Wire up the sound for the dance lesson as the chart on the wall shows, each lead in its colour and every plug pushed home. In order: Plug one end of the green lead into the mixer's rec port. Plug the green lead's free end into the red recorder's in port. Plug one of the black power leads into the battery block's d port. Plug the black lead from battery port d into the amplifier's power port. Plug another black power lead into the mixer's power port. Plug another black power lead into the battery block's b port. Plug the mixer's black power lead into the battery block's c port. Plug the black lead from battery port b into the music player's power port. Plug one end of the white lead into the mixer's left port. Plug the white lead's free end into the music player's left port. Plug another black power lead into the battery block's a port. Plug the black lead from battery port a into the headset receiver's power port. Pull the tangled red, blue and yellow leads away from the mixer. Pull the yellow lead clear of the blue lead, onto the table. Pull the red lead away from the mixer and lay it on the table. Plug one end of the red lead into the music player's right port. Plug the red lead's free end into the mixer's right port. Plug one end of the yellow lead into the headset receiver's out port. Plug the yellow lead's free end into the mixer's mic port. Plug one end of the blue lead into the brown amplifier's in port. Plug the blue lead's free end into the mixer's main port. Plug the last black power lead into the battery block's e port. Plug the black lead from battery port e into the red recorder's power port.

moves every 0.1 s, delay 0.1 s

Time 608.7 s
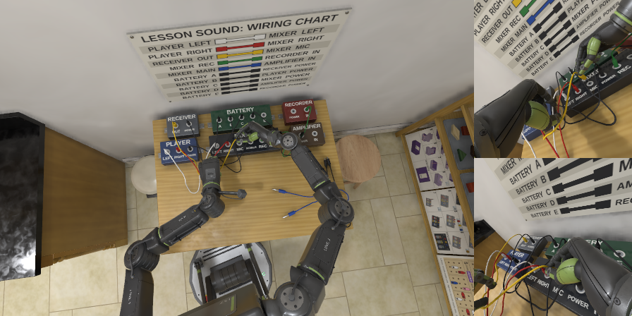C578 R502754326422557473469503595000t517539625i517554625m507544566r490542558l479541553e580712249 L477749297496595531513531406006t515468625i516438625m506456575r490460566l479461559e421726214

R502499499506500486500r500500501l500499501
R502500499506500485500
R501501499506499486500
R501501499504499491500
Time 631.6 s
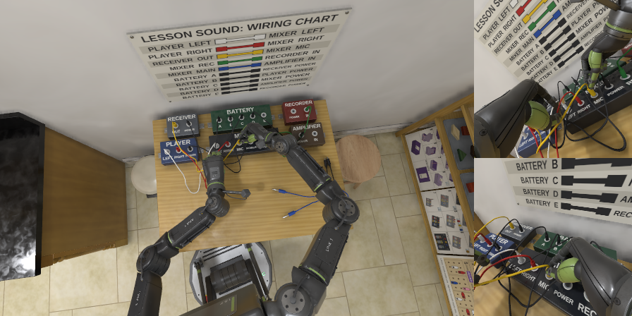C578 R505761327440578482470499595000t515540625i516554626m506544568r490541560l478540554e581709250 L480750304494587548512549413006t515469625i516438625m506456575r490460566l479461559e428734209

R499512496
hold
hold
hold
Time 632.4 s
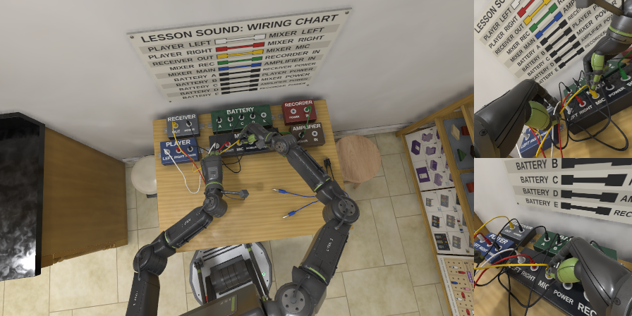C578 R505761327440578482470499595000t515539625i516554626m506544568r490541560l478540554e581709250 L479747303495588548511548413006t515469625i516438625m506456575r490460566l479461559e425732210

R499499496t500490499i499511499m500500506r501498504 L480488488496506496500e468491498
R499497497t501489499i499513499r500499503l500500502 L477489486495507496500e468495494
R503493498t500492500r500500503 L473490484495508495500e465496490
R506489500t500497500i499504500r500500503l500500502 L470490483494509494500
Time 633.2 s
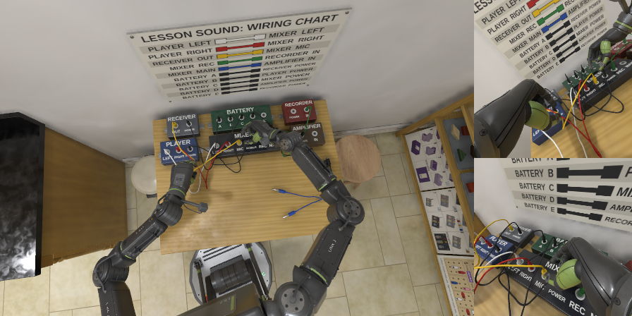C578 R510754327441579482470500595009t515530624i515565625m507544574r490540567l479540559e584706249 L457740290517593531495533406006t515469625i516438625m506456575r490460566l479461559e396727202

R518475484502495494500t500505499i500497499m500500499r500500499 L468494483493509495500
R526472478503493491500t499500500i500501500m499500500 L468495482492509496500
R533471473504491489500t500505499i500496499m500500499l500500499 L470495482492510496500
R538471469505489488500t501509498i501491498m500500497r500500497l500500497 L469495482492510496500
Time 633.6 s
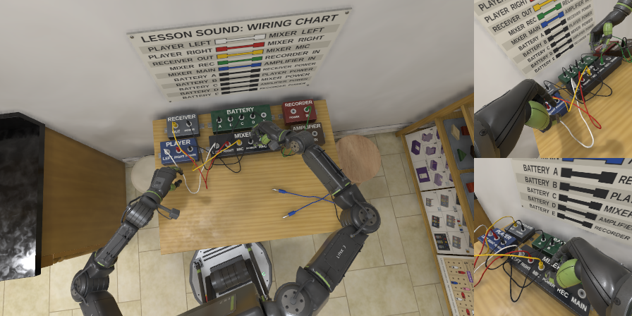C578 R520744320452585480462500593005t515533624i515562625m506544574r490540566l479539560e592699245 L444737282527595518483523404006t515469625i516438625m506456575r490460566l479461559e382722193

R540472467506489488500t501513496i502488496 L469496483492510496500
R541474466507489488500t500496501i499505501m500500501r500500501l500500501 L469496483492509496500
R541476466507488488500t499491502i498508503l500500502 L470496483492509496500
R541477466507488488500 L470496483492510497500
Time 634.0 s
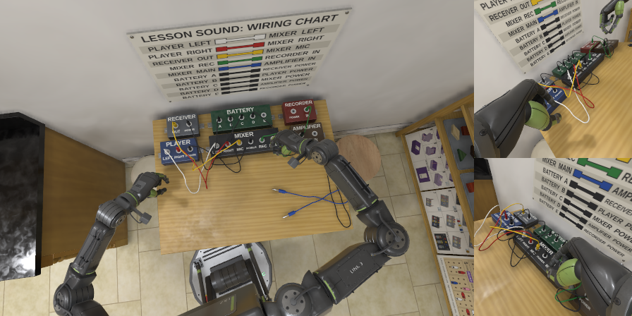C578 R538733306471594483448499585000t515538623i516558624m506544573r490540565l479539558e604688232 L431736274534594503471514405006t515469625i516438625m506456575r490460566l479461559e374716186

R542477466508488488500i500501501m500500501l500500501 L472497484492509498500
R541478465508489489500e516479458 L475497486493508498500
R538480468508490490500 L478498488494507498500
R534483472507491492500 L482498489495506498500
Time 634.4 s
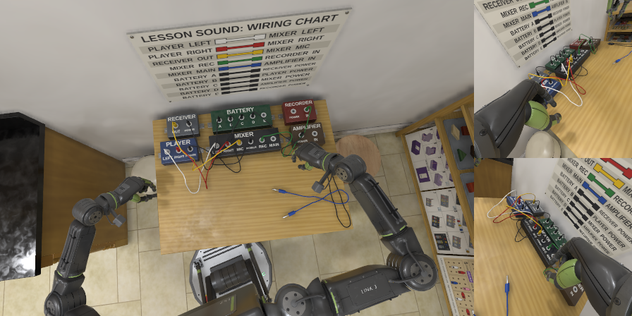C578 R557724291490599492434500576006t515532624i516562626m506544574r490540566l478539560e612677214 L419735268537592488459505409006t515469625i516438625m506456575r490460566l479461559e370713182

R526487477506492493500 L486498491495505499500
R519490483504494495500 L488498493496503500500
R510494491502497498500 L493499496498502500500
hold
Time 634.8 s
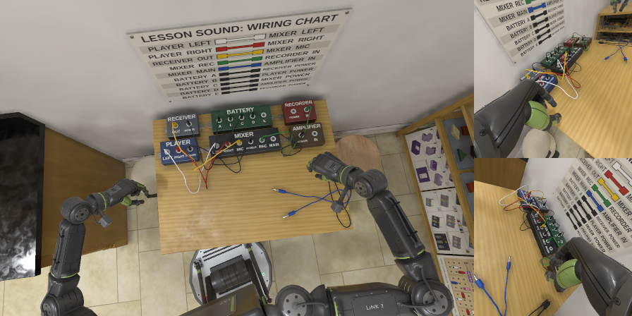C578 R568719283500600500427500568006t515532624i516561626m506544574r490540566l478539560e614672200 L414734264537591481453500412006t515469625i516438625m506456575r490460566l479461559e369711182

R499499499
hold
hold
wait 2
L499500499
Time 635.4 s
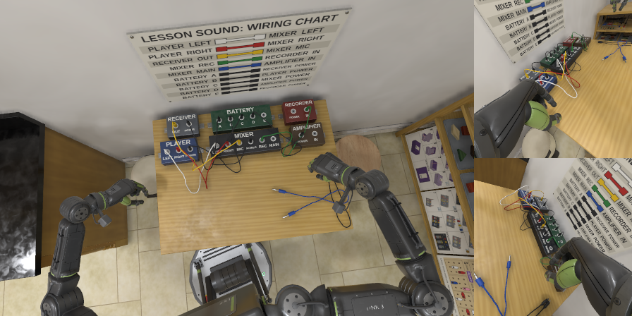C578 R568719283499600500427499568006t515532624i516561626m506544574r490540566l478539560e615672199 L414734264537591480453500412006t515469625i516438625m506456575r490460566l479461559e369711182

hold
hold
hold
L499499498 B500498499
B499491495
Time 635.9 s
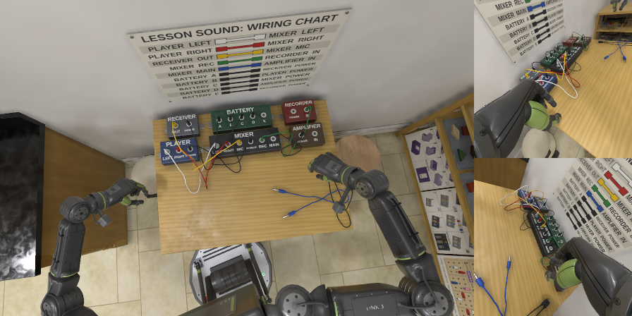C578 R568719283499600500427499568006t515532624i516561626m506544574r490540566l478539560e615672199 L414734264537591480453500412006t515469625i516438625m506456575r490460566l479461559e369711182

B498482489
R504500499500500500500 B497473484
R506501500 B496464479
B495456475
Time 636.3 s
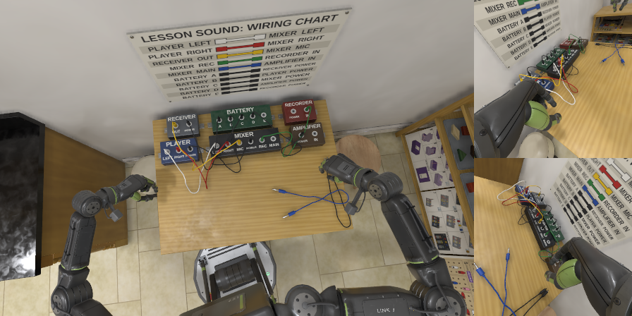C578 R580719282500600500429500571006t515532624i516561626m506544574r490540566l478539560e622672197 L425734269537590479450500414006t515469625i516438625m506456575r490460566l479461559e376712187

B494451472
B494447470
B493444468
B493443467
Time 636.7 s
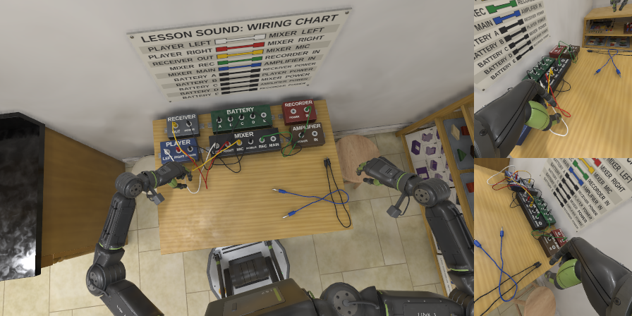C578 R613719279500600500436500577006t515532624i516561626m506544574r490540566l478539560e645672192 L457734280535591476442500418006t515469625i516438625m506456575r490460566l479461559e399711202

B493444467
B493446468
B493450471
B495456474
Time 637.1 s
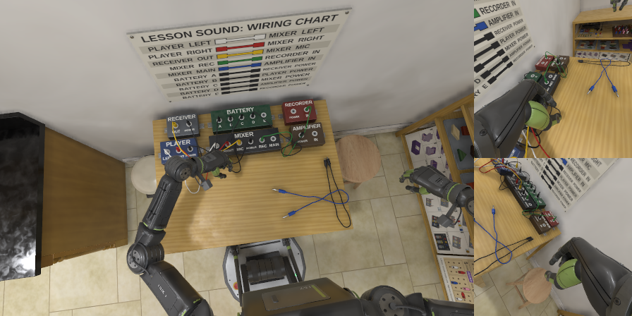C578 R648719273499600500444500583006t515532624i516561626m506544574r490540566l478539560e672672182 L494734288532591472434500425006t515469625i516438625m506456575r490460566l479461559e428711216

B496462478
B497470483
B497479488
B499488493
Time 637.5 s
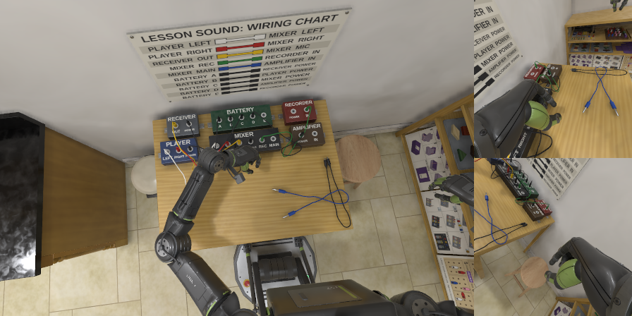C578 R670719267499600500449500586006t515532624i516561626m506544574r490540566l478539560e690672174 L516734292530591470430500429006t515469625i516438625m506456575r490460566l479461559e448712225

hold
hold
hold
hold
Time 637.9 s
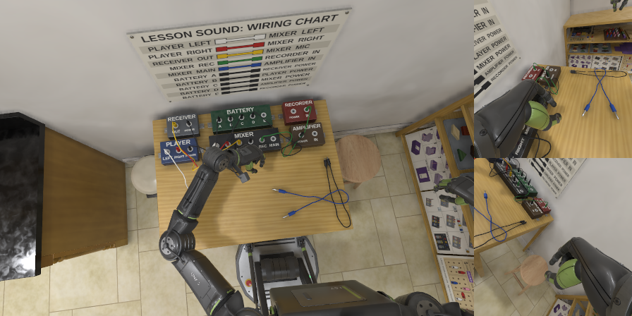C578 R671719266500600500450500586006t515532624i516561626m506544574r490540566l478539560e693672172 L518734292530591470429500429006t515469625i516438625m506456575r490460566l479461559e452712226

hold
hold
hold
hold
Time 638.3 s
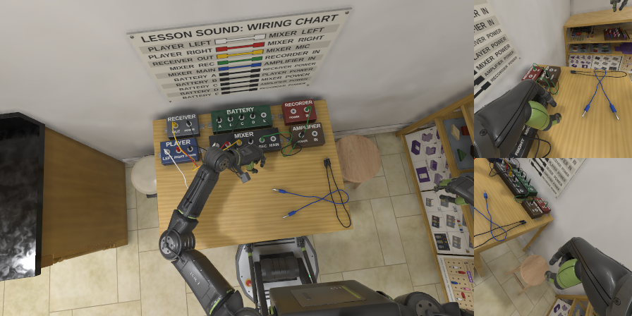C578 R672719266500600500450500586006t515532624i516561626m506544574r490540566l478539560e692672172 L519734292530591470429500429006t515469625i516438625m506456575r490460566l479461559e452711226

hold
R491501499501496498500
R483504499502490497500
R474506499504485496500
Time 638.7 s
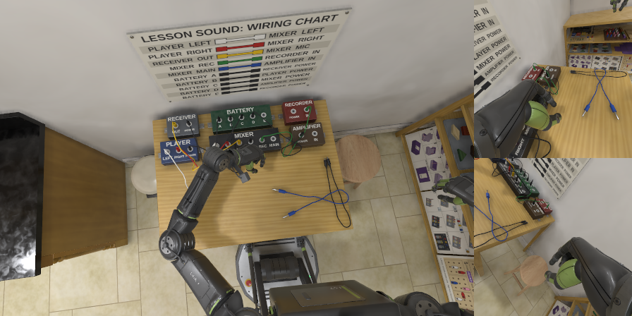C578 R670720266501600501446500584006t515532624i516561626m506544574r490540566l478539560e693672173 L519734292530591470429500429006t515469625i516438625m506456575r490460566l479461559e452711226

R467507500505482495500
R461509500506479494500
R457511499507476494500
R456512499508475494500
